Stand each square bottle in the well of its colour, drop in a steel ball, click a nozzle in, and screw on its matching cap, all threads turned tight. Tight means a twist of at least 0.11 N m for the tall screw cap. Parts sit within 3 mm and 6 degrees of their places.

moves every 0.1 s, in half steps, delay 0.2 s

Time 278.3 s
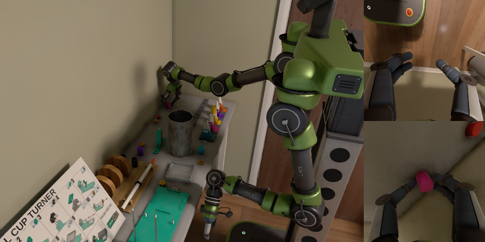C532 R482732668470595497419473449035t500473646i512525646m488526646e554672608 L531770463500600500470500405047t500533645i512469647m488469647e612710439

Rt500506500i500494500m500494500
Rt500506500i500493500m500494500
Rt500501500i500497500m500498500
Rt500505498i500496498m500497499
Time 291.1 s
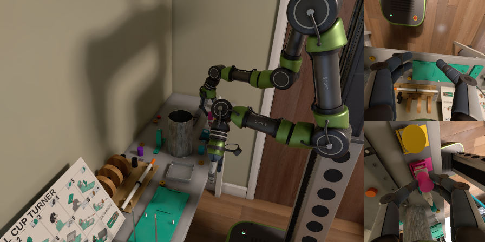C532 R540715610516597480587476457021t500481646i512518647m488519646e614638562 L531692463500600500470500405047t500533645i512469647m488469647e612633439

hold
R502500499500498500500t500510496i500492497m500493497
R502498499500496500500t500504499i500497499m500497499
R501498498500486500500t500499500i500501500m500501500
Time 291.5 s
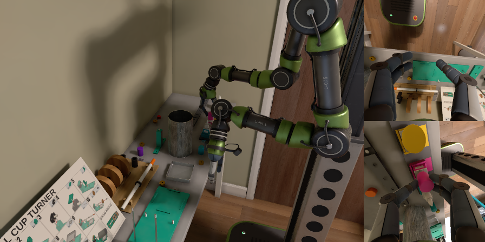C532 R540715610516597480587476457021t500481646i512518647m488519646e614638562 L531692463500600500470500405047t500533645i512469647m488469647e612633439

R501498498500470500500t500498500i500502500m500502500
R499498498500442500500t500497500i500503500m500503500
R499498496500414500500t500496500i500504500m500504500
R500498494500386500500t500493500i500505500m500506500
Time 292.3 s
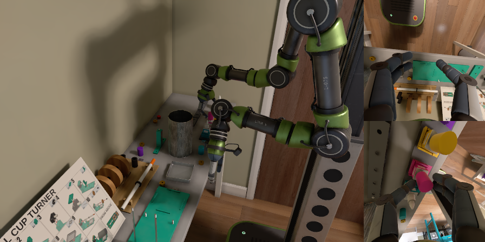C532 R540715609526596498592475530035t500473646i512525647m488526647e610638565 L531692464500600500470500405047t500533645i512469647m488469647e612633439

R504498495498354501500t500501500
R506500494500354500500
R506500494500354500500
R507498496500356500500
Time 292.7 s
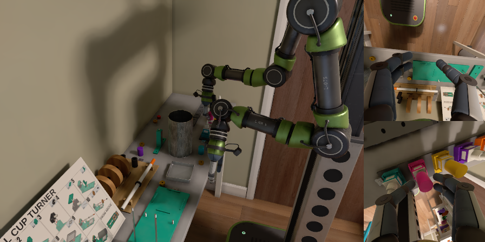C532 R541715609517596521528475593036t500473646i512526647m488526647e606638567 L531692464500600500470500405047t500533645i512469647m488469647e612633439

R507498498498356499500
R509498498498356499500
R509500498499356498500
R508500500501356498500
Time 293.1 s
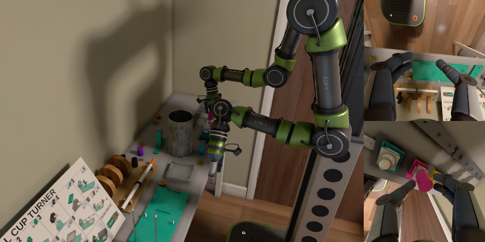C532 R541715609495596526449475582035t500474646i512526647m488526647e607638565 L531692463500600500470500405047t500533645i512469647m488469647e612633439

R506498502501354498500
R507498504500354500500
R505498504500354500500
R505498506501354498500
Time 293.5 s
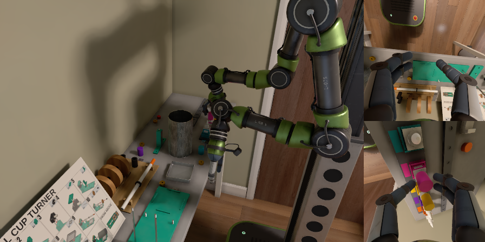C532 R542715609479596517407475526035t500474646i512526647m488526647e610638564 L531692463500600500470500405047t500533645i512469647m488469647e612633439

R505498506502354499500
R503498505502354499500
R501500504502354501500
R499498504502356501500
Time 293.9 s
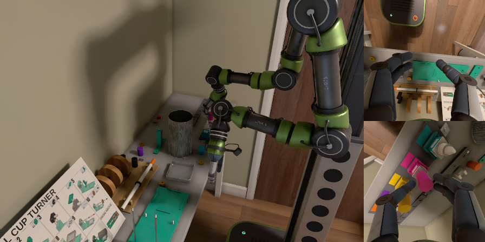C532 R542715610474596492426475438035t500474646i512526647m488526647e616638560 L531692463500600500470500405047t500533645i512469647m488469647e612633439

R499500504502356501500
R497498503502356501500
R495498503502362501500
R497498503504394501500
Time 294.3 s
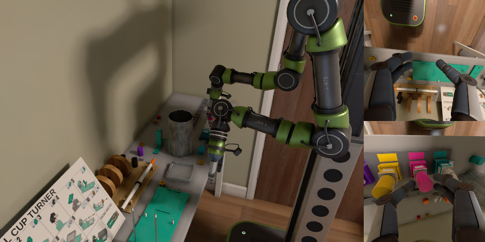C532 R541715610486596476488475404035t500474646i512526647m488526647e617639559 L531692463500600500470500405047t500533645i512469647m488469647e612633439

R499500504504434501500
R501500502502468501500
R502498501
hold
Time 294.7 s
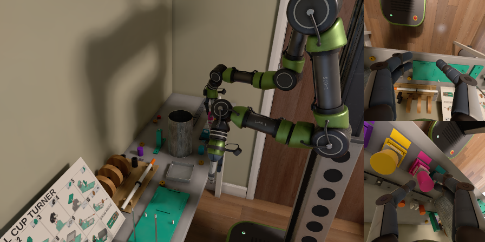C532 R541715610502597474544476413035t500474646i512526647m488526647e616639560 L531692463500600500470500405047t500533645i512469647m488469647e612633439

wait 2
Rt500505500i500495500m500496500
R502500499500502500500t500506500i500494500m500495500
Rt500506500i500494500
R502500499500504500500t500506500i500494500m500495500
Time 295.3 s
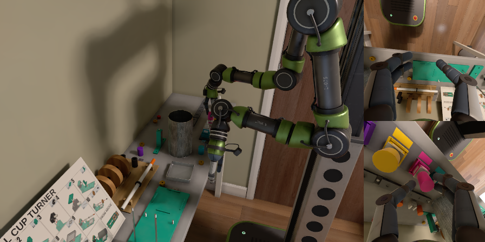C532 R541715610502597474545476414031t500476646i512524647m488524647e616639560 L531692463500600500470500405047t500533645i512469647m488469647e612633439

Rt500503500i500494500m500495500
R502500499499506502500t500504498i500496498m500498499
R502500499499522502500t500511496i500492497m500493498
R504502499500546500500t500517493i500488495m500489496
